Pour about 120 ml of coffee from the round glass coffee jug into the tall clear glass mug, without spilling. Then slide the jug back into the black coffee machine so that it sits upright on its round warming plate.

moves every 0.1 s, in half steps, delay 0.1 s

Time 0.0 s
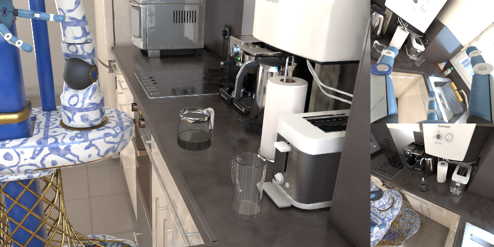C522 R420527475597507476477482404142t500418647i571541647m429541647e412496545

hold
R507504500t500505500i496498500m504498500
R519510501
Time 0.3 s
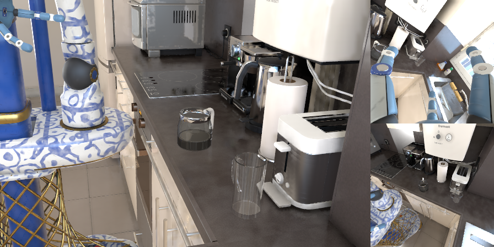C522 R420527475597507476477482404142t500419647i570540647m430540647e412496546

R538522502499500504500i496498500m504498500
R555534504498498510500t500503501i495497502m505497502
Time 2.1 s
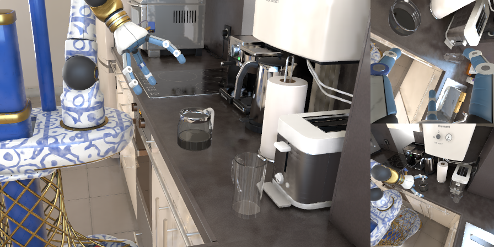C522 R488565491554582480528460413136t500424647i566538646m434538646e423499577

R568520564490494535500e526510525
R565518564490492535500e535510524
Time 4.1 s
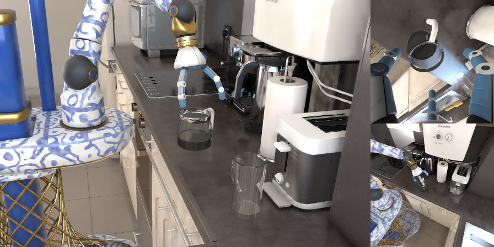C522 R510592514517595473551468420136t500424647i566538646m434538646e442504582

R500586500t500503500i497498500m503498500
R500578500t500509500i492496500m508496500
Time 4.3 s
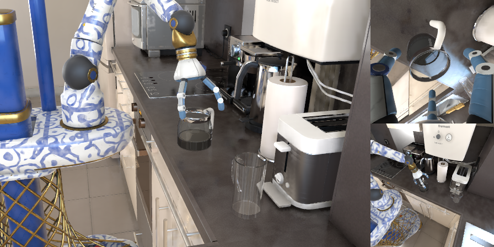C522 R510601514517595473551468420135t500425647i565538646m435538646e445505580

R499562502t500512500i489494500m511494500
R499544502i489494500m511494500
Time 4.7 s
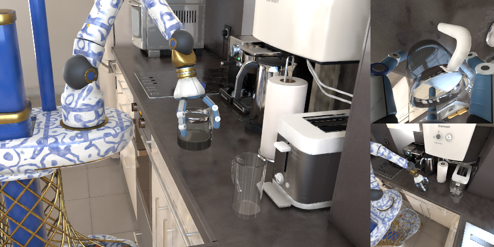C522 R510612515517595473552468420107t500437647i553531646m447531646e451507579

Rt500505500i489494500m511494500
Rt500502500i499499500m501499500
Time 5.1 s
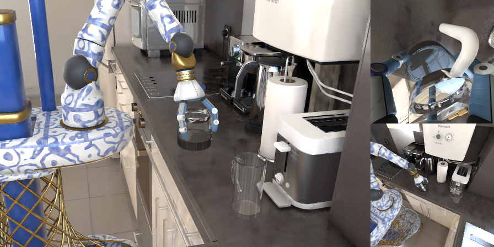C522 R510612515517595473552468420101t500439647i549529646m450529646e451507578

Rt500532497i456474487m544474487
Ri457476487
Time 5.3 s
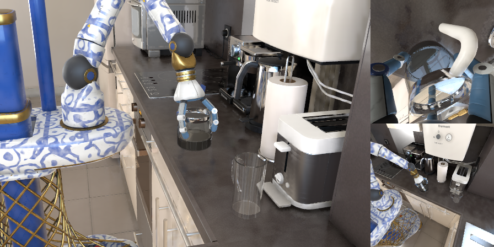C522 R510612515517595473552468420098t500439647i548527647m452527646e451507578

R500502500498500499500m543477487
Ri458478487
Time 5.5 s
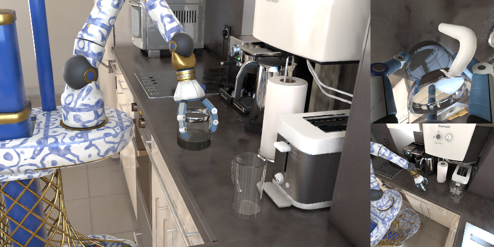C522 R510612514517595473551468420097t500440647i548527647m452527646e451507578

hold
Rm543476487
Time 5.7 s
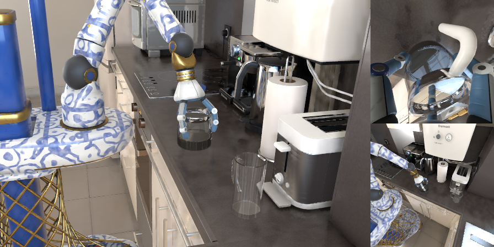C522 R510612514517595473551468420097t500440647i548527647m452527646e451507578

hold
R499500502
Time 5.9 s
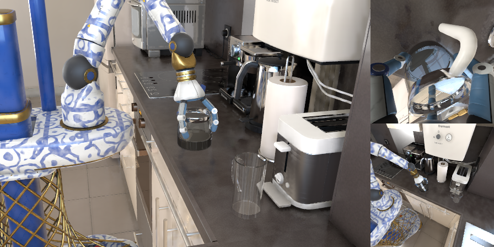C522 R510612514517595473551468420097t500440647i548527647m452527646e451507578

R499492502e499492504
R498476499e499476504
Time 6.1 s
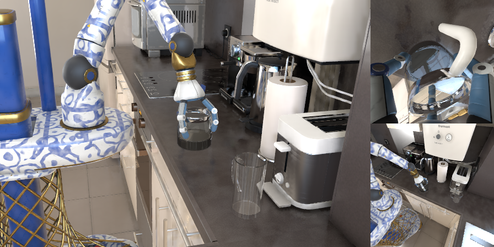C522 R510612515517595473552468420097t500440647i548526647m452527646e451506578

R500458500e498462503
R500446500e493454503
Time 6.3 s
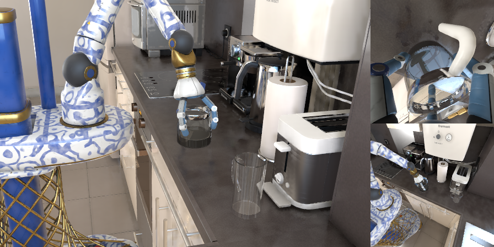C522 R510608515517595473551468421097t500440647i548526647m452527646e451502579

R500442500e493454503
R500446500e496456502
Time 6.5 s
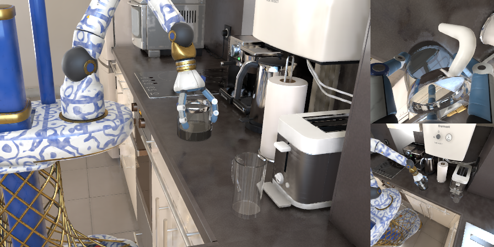C522 R510602515518595473551468421097t500440647i548526647m452527646e450497579

R500454500e499456502
R500460500e503458499
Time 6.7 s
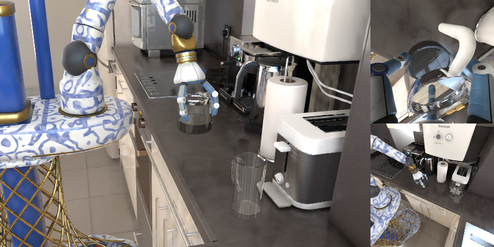C522 R510597515518595473551468421097t500440647i548526647m452527646e450493579

R500472500e507464497
hold
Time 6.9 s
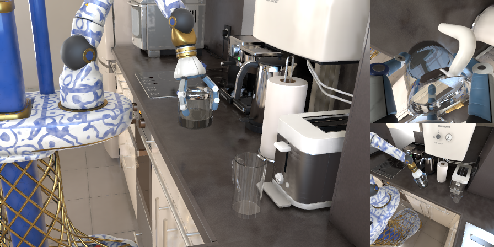C522 R510594515518595473551468421097t500440647i548526647m452527646e451489579

hold
hold
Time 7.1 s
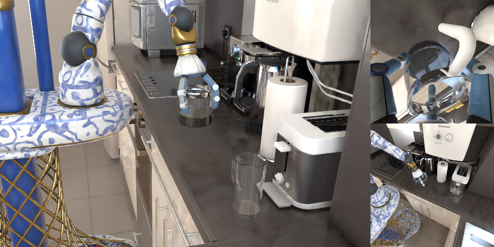C522 R510594515517595473551468421097t500440647i548526647m452527646e451488579

Ri457479487
hold
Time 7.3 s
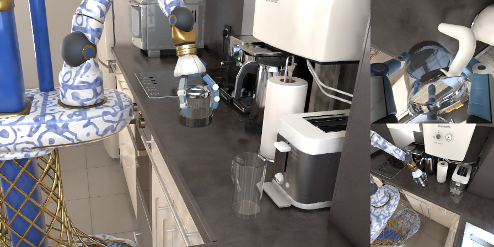C522 R510594515517595473551468421097t500440647i548526647m452527646e451488579

R500492500
R498482499
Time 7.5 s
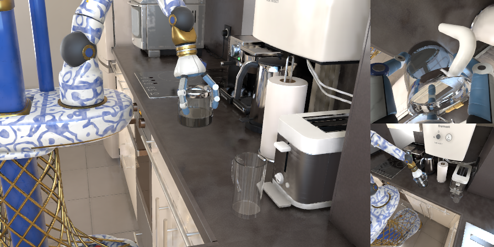C522 R510593515518595473551468421097t500440647i548527647m452527646e451488579

R497468498
R496452495500496500500
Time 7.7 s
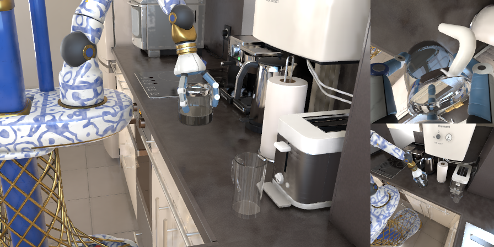C522 R510591514518595473552468421097t500440647i548527647m452527646e449488579

R494436491500490500500
R491420482500480500500
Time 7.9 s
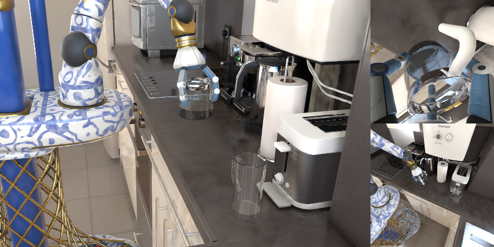C522 R509584514519595473554468422097t500440647i548527647m452527646e445486578

R488416475500472500500
R486424471500466500500
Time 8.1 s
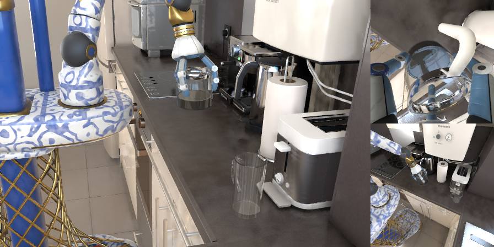C522 R508575511521595476562468428097t500440647i548527647m452527646e438483574

R487436469500464500500
R488444465499464502500
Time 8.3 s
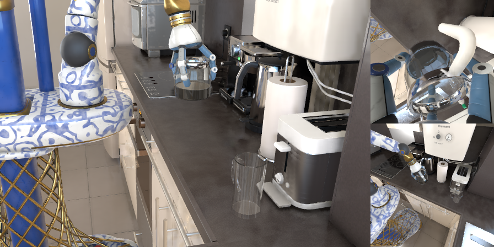C522 R507569508524595479571468437097t500440647i548527647m452527646e433480569

R489448463501462503500
R489450460499462504500
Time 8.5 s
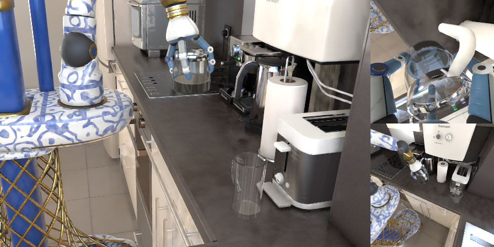C522 R506563504526595483579469447097t500440647i548527647m452527646e430479564

R490454459500464507500
R492456455499466509500
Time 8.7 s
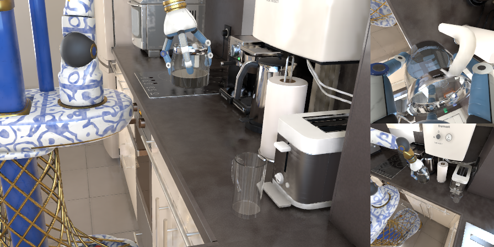C522 R505558500526596486586471459097t500440647i548527647m452527646e428478559

R493460454499466512500
R493462454498464513500
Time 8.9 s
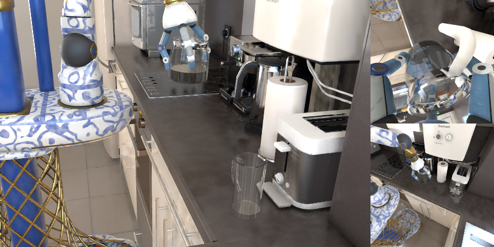C522 R504554495524597489592474470097t500440647i548527647m451527646e426477551

R494464452496464512500
R495466451496466512500e482512410
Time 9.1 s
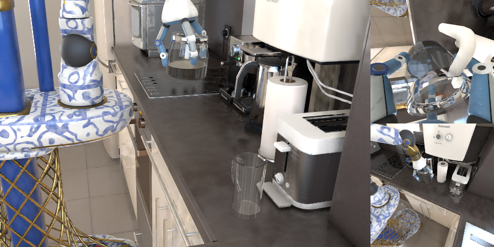C522 R503551490520598491596478483097t500440647i548527647m451527646e425478542

R496470449494466513500e488516409
R499474446494466513500
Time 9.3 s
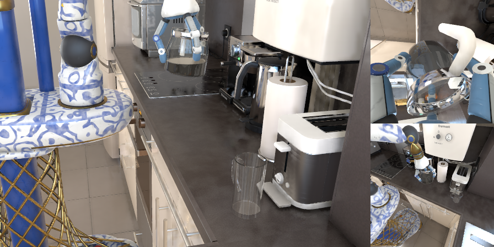C522 R503548485517598491598483496097t500440647i548527647m451527646e423480532

R502478448494466513500
R505482447492466512500
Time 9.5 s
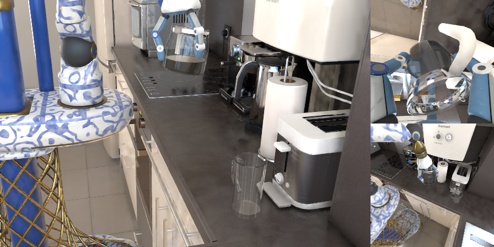C522 R503545479513599491599488509097t500440647i548527647m452527646e424482524

R504484445490466510500
R507488444490466510500i457479487m544478487
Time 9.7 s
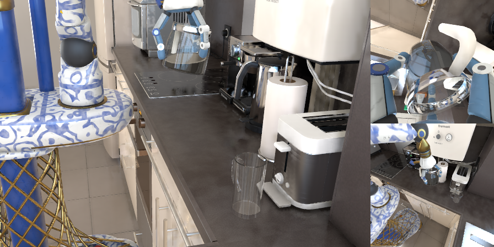C522 R503544473510599490597492522097t500440647i548527647m451527646e425485518

R509492445490466510500
R513494446489466509500
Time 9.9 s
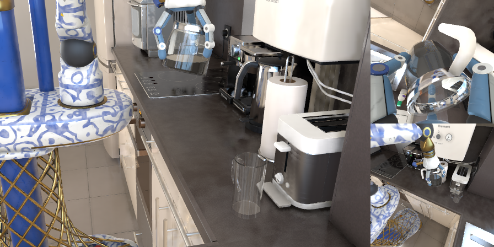C522 R504543467508599488594497534097t500440647i548527647m452527646e428487512

R513496446489466509500
R516500448487466508500
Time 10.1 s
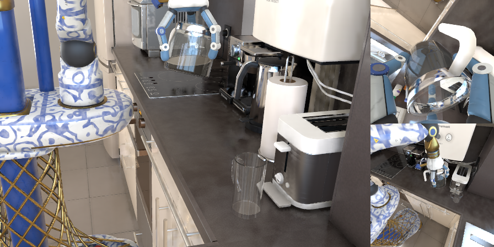C522 R506543461506599485589501546097t500440647i548527647m452527646e430490508

R519502448487466508500e522528464
R521504449485466507500e521528466
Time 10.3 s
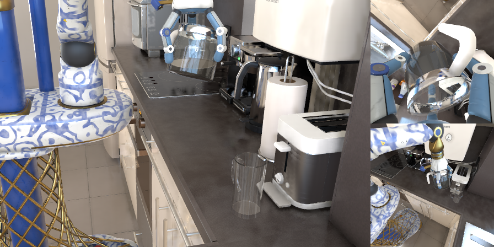C522 R508543455505598481582506557097t500440647i548527647m452527646e433493504

R521508449487466505500
R524510451485464504500
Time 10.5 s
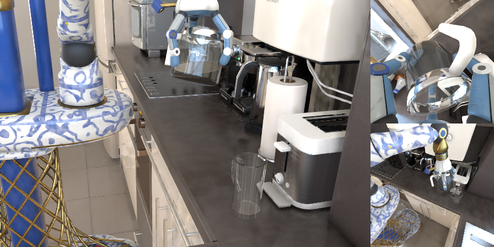C522 R510545450506597477574511566097t500440647i548527647m452527646e435496501

R526512452486464503500
R526516455486466503500
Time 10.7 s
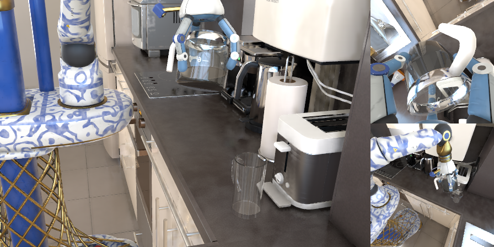C522 R513546444508596474564515575097t500440647i548527647m452527646e437499499

R526518455484466501500
R528518459483466500500
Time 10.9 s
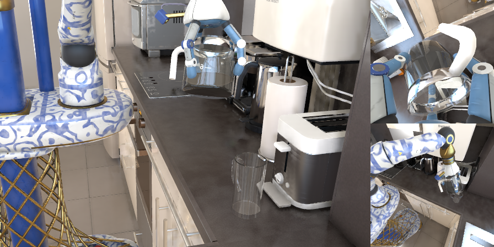C522 R516548439510595470554520582097t500440647i548527647m452527646e439501496

R529520462484466499500i456480487
R529522462486464500500
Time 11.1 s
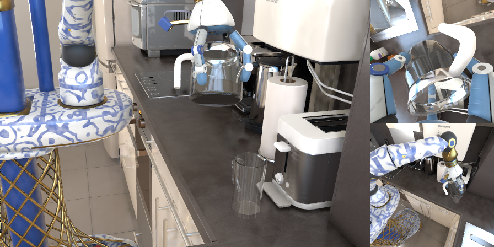C522 R519551435514593466544525586097t500440647i548527647m452527646e440503495

R530524460487464498500
R535528461485466497500
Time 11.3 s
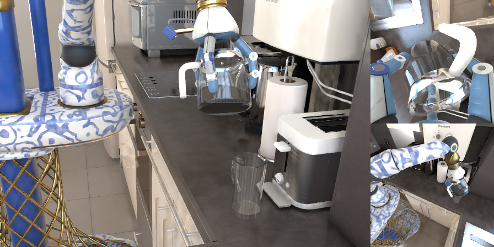C522 R523554431519591464532529590097t500440647i547527647m452527646e440506492

R538534459482468495500
R546542454480470494500e505538472
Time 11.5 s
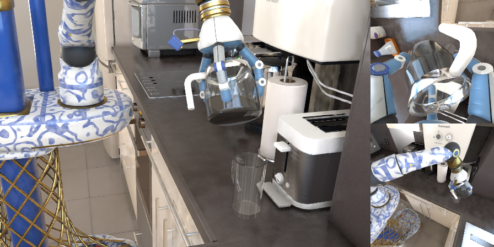C522 R527558426524589461521534592097t500440647i547527647m452527646e441509490

R551552450479476492500
R556560451480486491500
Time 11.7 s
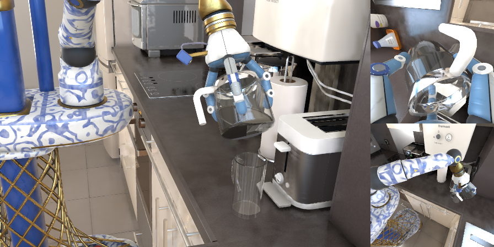C522 R532563420530586458513540591097t500440647i547527647m452527646e443514486

R556560458483494493500
R547554467489498495500
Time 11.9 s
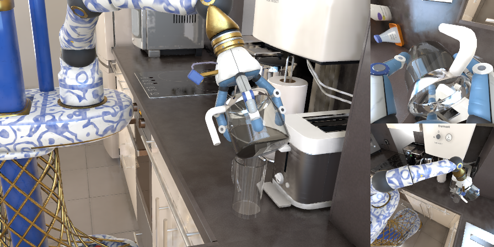C522 R538570415533582454512545588097t500440647i548527647m452528646e447519485

R535542473493500495500
R521528483t500533496i454474483m547473483
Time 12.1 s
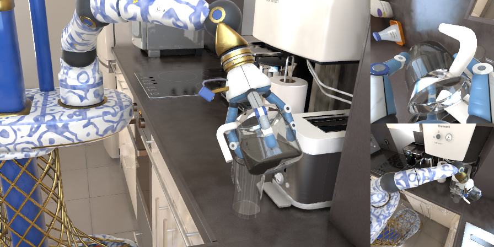C522 R543576412534581452512547588097t500440647i548527647m452528646e451524484

R513514492t500536494
R507504497
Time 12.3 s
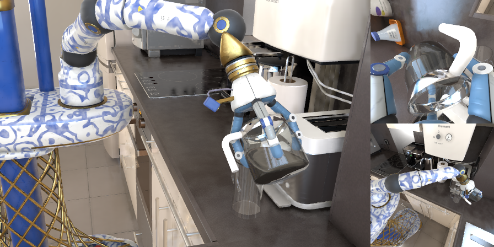C522 R544578411534580452512547587097t500440647i548527647m452527646e453526484

R502498501498500499500
hold
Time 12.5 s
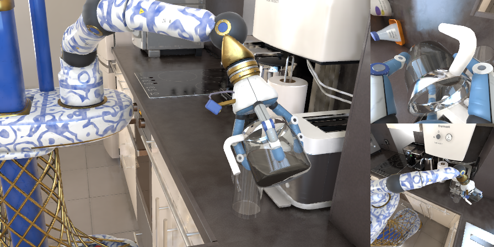C522 R545578411535580451512548587097t500440647i548527646m452528646e453526484

R499496502
hold
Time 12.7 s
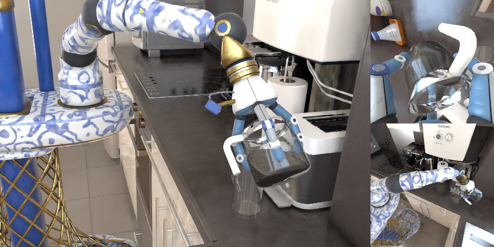C522 R544578411535580451513548587097t500441647i548527646m452528646e453526484

hold
R501494503
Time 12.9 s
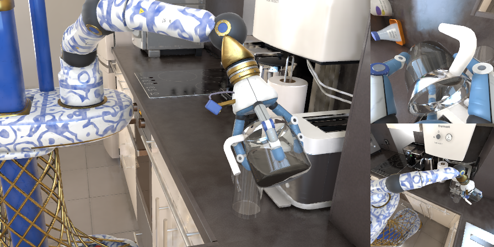C522 R545578411535580451513548587097t500441647i548527646m452528646e453526484

hold
R500494500
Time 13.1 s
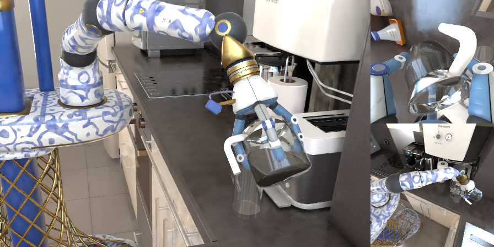C522 R545578411535580451513548587097t500441647i548527646m452528646e453526484

hold
hold
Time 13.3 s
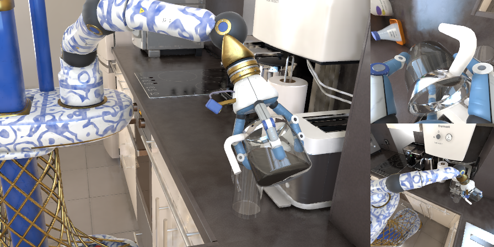C522 R545578411535580451513548587097t500441647i548527646m452528646e453526484

hold
hold
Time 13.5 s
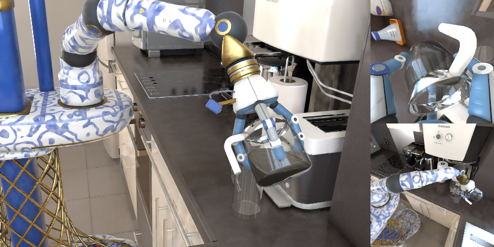C522 R545578411535580451513548587097t500441647i548527646m452528646e453526484

hold
hold
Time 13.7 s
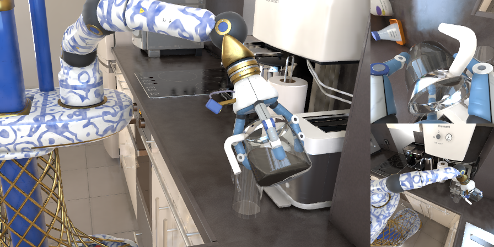C522 R545578411535580451513548587097t500441647i548527646m452528646e453526484

hold
hold
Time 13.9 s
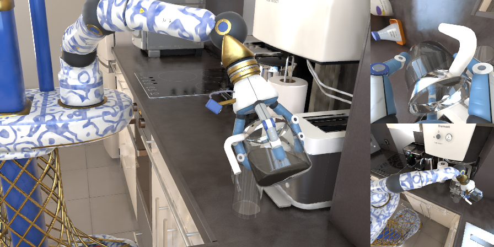C522 R545578411535580451513548587097t500441647i548527646m452528646e453526484

hold
hold
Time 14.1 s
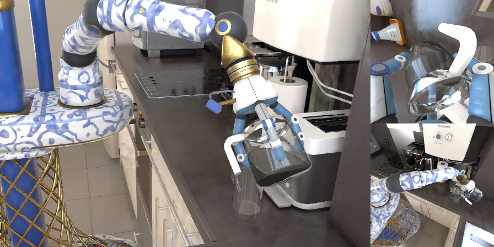C522 R545578411535580451513548587097t500441647i548527646m452528646e453526484

hold
R498500506492500497500
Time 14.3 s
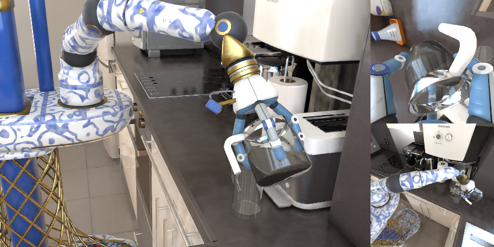C522 R545578411535580451513548587097t500441647i548527646m452528646e453526484

R498504510482500495500
R496504509479500492500
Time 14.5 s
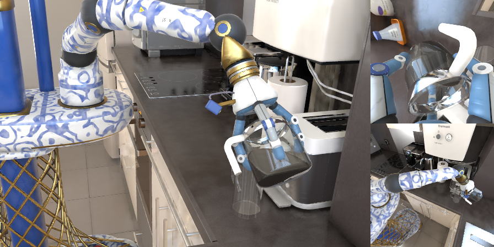C522 R545578412536576446514553584097t500441647i548527646m452528646e451523484

R497502508479500492500e482472509
R498500506483500493500e487478508
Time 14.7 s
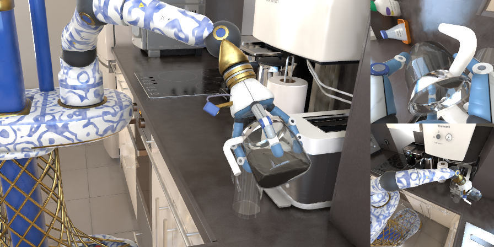C522 R544579412538570440515559579097t500441647i548527646m452528646e449520485

R498498506487500494500
R499498504491500496500
